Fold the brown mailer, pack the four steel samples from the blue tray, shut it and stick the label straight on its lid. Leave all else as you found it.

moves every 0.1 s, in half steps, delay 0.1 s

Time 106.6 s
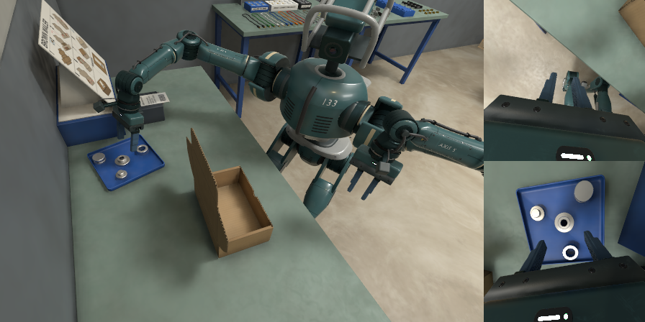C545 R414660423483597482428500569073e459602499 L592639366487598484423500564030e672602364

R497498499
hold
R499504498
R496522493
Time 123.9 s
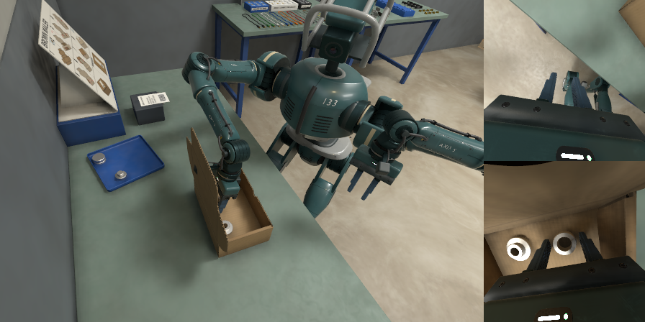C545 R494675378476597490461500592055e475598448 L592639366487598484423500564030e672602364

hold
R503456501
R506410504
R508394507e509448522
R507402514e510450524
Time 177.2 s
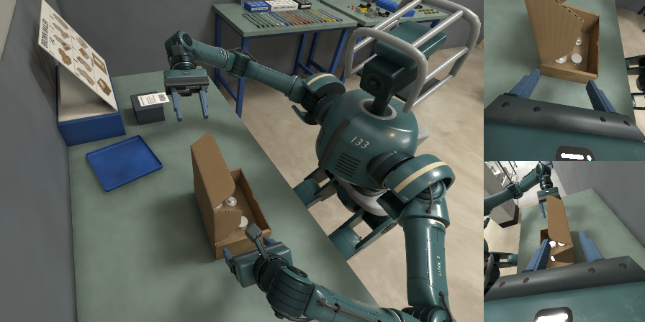C545 R478603391525552418405495468056e505609489 L515648328475571566593499535090e598634283

R511498465529506521500 L509512518465500489500
R511500465531506520500e502446456 L506518521469500489500
R510500463531506520500e505446453 L502528526475500490500
R511500465531506520500e507448447 L499526521484500495500
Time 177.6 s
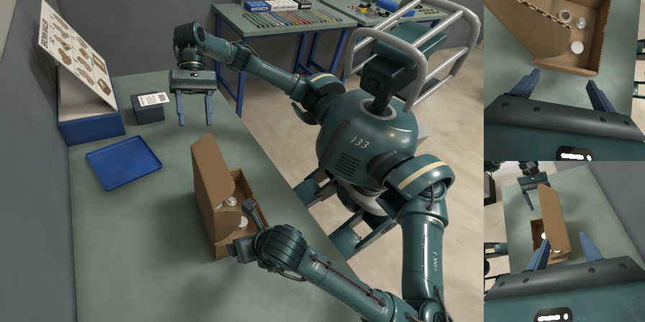C545 R481603383512572432405487470056e505598480 L517651333483587546593499536090e592629284

R511502465531506520500 L501514511493500499500
R513500464529506521500 L501504502
R512500462529506521500
R511500465531508520500
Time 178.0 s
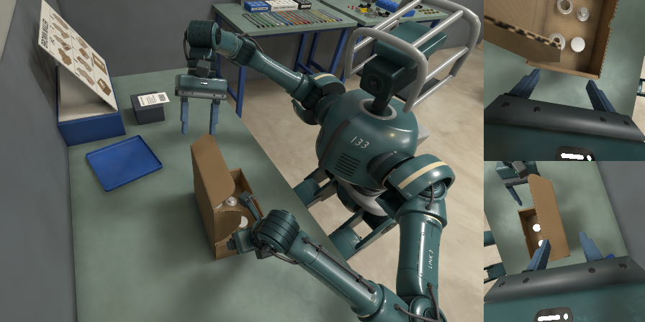C545 R483603375496587450407479470056e507588467 L517654335485591539593500536090e590629285

R511500465531508520500
R511500465529506521500
R511500465529506521500
R510510468527504518500e533474433
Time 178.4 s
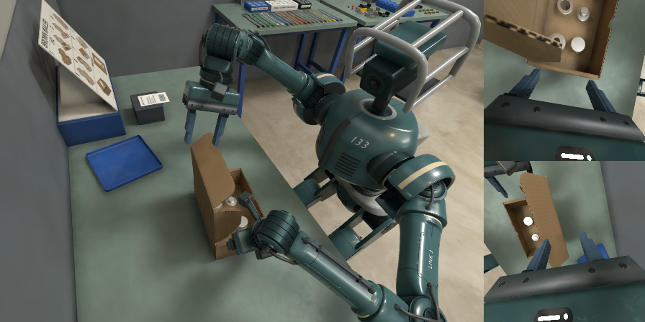C545 R486603368480594472409471470056e512579451 L517654335485591539593500536090e590629285

R508524476521504514500
R503524485512502510500
R502514495505500504500
hold
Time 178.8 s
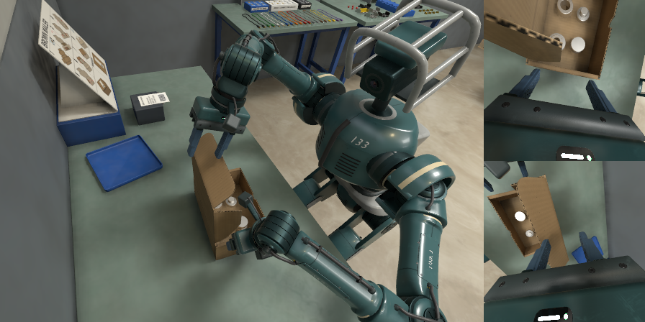C545 R487606362469594488412466467056e517576440 L517654335485591540593500536090e590629285

hold
hold
R496500497 L497510508
R494502496 L496520513
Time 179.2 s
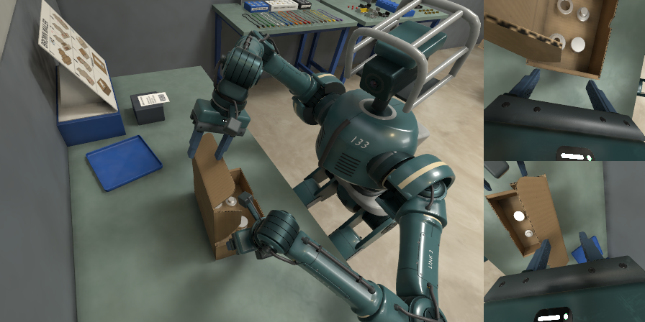C545 R487607362468594488412466467056e517576440 L517654336485591540593500536090e590629285

R493504495 L497522511
R496508497 L499518503
R514520506503500496500 L500514500
R534532514503500492500 L500512500
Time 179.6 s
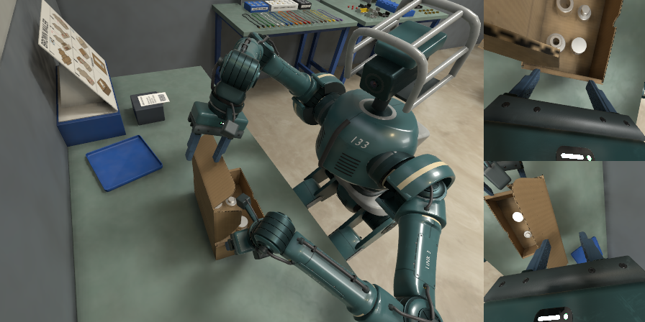C545 R488609362469594489412467467056e516577440 L516659337485590540593500536090e590631286

R544538516503500489500 L500512500499500498500
R544540516503500489500
R544538516505500488500
R547536516506500486500e495506512
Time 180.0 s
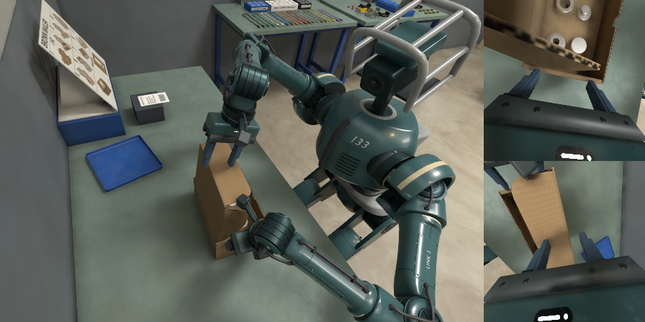C545 R497617365476597491410474466056e514579443 L516659337485590540593500536090e590631286

R544538516507500483500e494508510
R539542514507500483500e489514505
R536546513507500483500e487520505
R534550514507500483497e487522505
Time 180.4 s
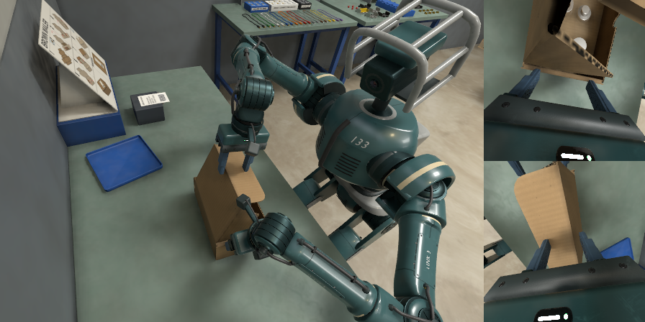C545 R507626369489599496407488465056e511582446 L516659337485590540593500536090e590631286

R531552511507500483500
R525552510504500487500
R519548506498500505500
R512542505492500524494
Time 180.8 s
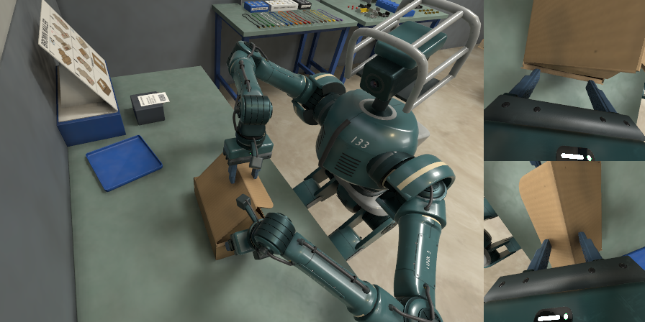C545 R513636371497600499406497465054e509586446 L516659337485590540593500536090e590631286

R506532504489500531500
R503524501487500531490e508480512
R497518499487500531490e511476508
R495514498489500531500
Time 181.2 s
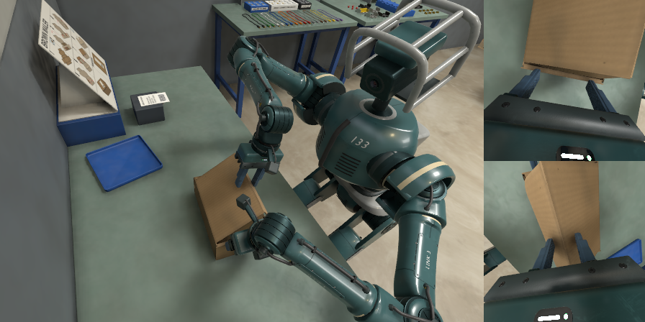C545 R515642372474596490410472466039e509584449 L516659337485590540593500536090e590631286

R492512497490500532503
R492512497490500532500
R492508497492500520500
hold
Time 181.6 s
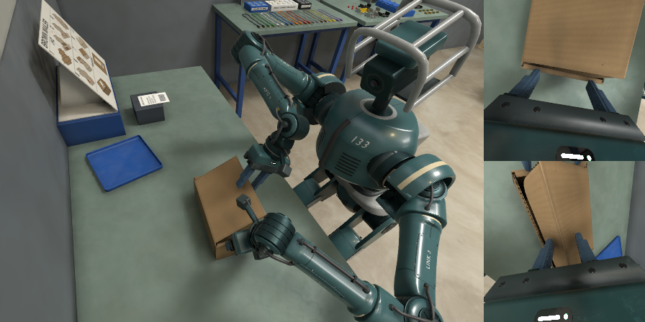C545 R515644372453587482419450469042e512579449 L516659337485590540593500536090e590631286

hold
hold
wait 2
R497510499497500511500 L500516500
R503520501494500519500 L500520500
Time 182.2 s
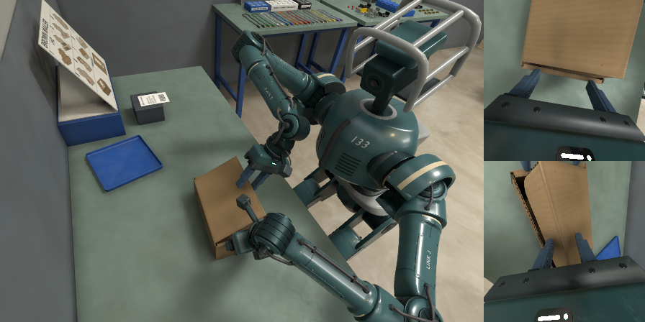C545 R515645372452586482419449470042e512579449 L516659337485590540593500536090e590631286

R503526501494500519500
R500526500494500519503
R500522500496500513500
R500516500498502505521
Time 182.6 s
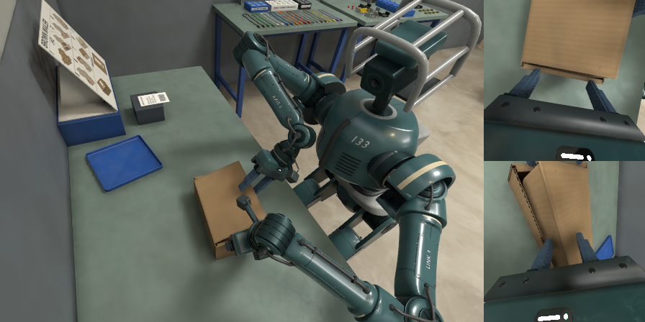C545 R517650373441578477427437472045e513579445 L516659337484590540593500536090e590631286

R503514501503502492500
R511512503509500482500e495506507
R513510504509500478500e494506510
R513510503509500478504
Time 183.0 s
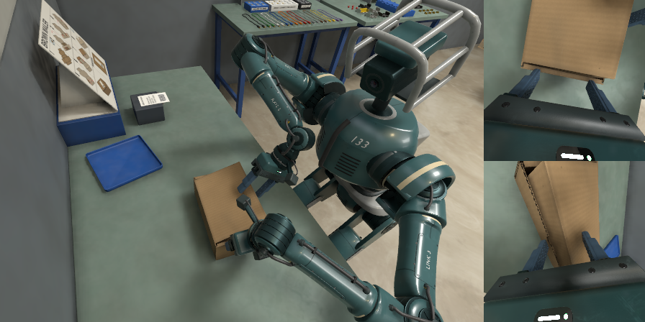C545 R519653374449584481421446470066e512581445 L516659337484590541593500536090e590631286

R511518503506500486500
R508526503
R505532502
R503532501
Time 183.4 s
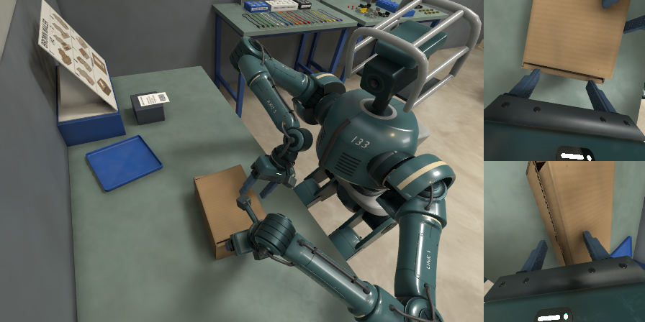C545 R521657374455588483418452469070e511583445 L516659337484590541593500536090e590631286

R500528500
R500524500
hold
R498500501500500500464 L501514497496500497460
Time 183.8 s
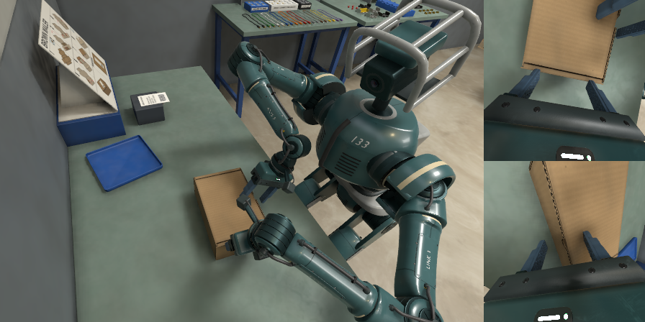C545 R522662375455588483418452469070e510585443 L516659337484590541593500536090e590631286

R499470503 L503482489494500496460
R501438506497500504500 L508446480488500495460
R506424524494500514500e522450534 L510428477478500493460
R509430536492500520500e528448537 L511442474472500490460
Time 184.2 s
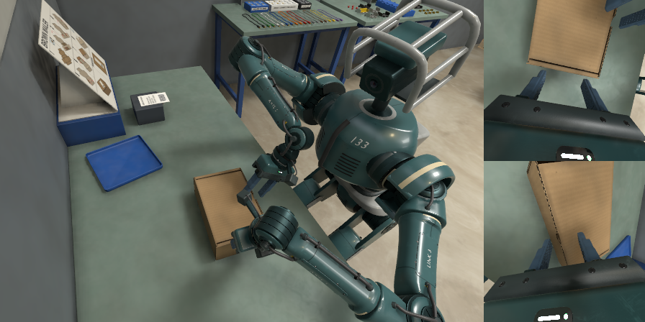C545 R522653376452586482419449470046e511582446 L517651334487593535593500536064e589628286

R506458524496500513500 L507470483480500492465e485466506
R502488508 L502492495e496486500
Le503498501
R500502500
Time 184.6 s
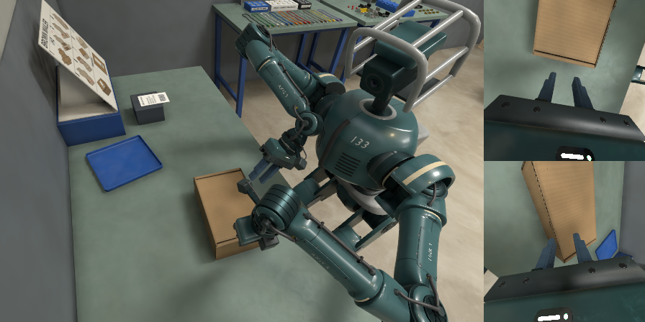C545 R523646380445581480424442471034e515575451 L518645332491597524593500536024e585621287

B500500498
B498501489
B495504473
B493506456
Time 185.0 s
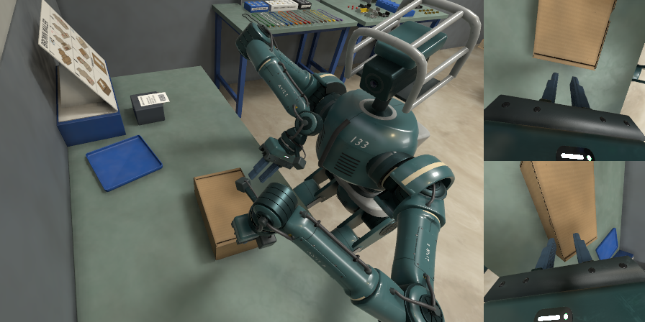C545 R523646382445581481423442473034e515575452 L517645334492597524594500533024e584621287

B491508446
B491508446
B492506454
B495504468
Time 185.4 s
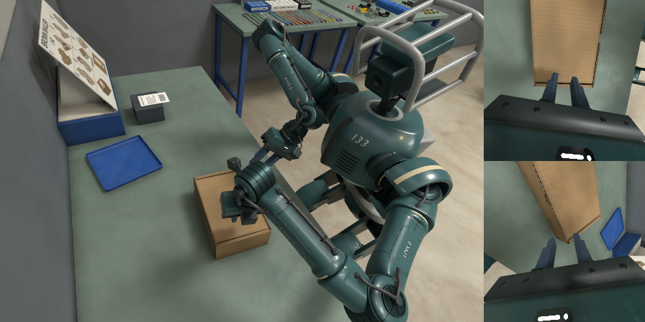C545 R524646395443581490420442486034e527575465 L511645348496597525598500518024e570621291

B498502487
hold
hold
hold
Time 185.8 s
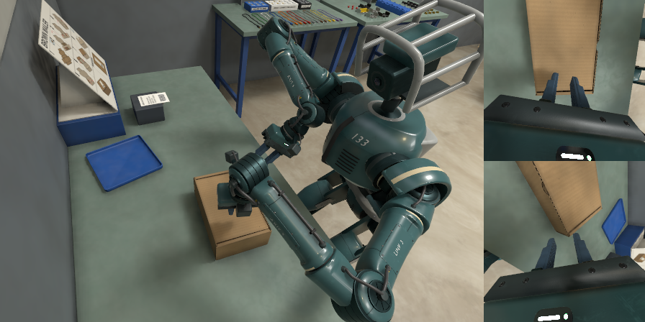C545 R524646398442581492420442489034e532575469 L509645351497597525599500514024e564621293

hold
hold
R469500532499498503497
R439500561497494508500
R427502571497494508500
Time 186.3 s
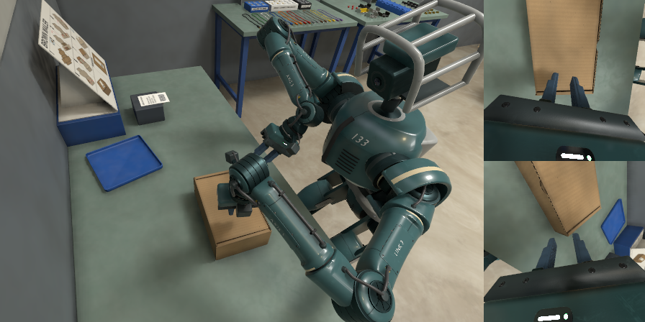C545 R521646400442581492420441488031e531576473 L509645351497597526599500514024e565621293

R425502568497494508500
R427502567497494508500e520532595
R429502572497496508500e529532591
R434500577498496510500e535538594
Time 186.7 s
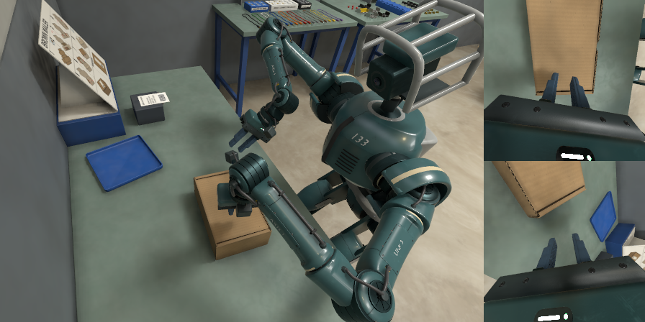C545 R505646416438577487424436486031e534583495 L509645351497597525599500514024e565621293

R441500582498494510500e543546593
R446500584498494510500e549552592
R448500587498494510500e556554583
R451502588498494510500e562556576
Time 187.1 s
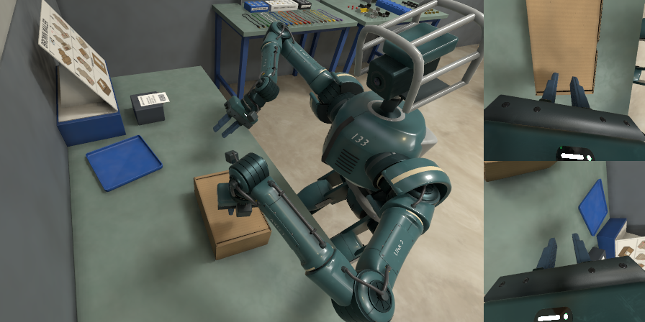C545 R491646434433572482430431484031e543594516 L509645351497597525599500514024e565621293

R454502589497494511500e565554565
R454502589497494511500
R451500588498494510500
R447502586498494510500
